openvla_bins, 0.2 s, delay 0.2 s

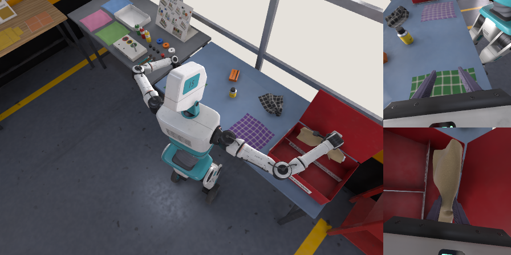R 793 101 1371, 34 14 93, 63 -77 -11, 31. L -1 -306 1798, 53 75 39, -71 64 -29, 70. Base. Camera 1489, -8 -48 -87

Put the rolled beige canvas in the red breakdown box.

131 131 136 133 130 126 45 128 128 128 128 128 128 140 128 128 128
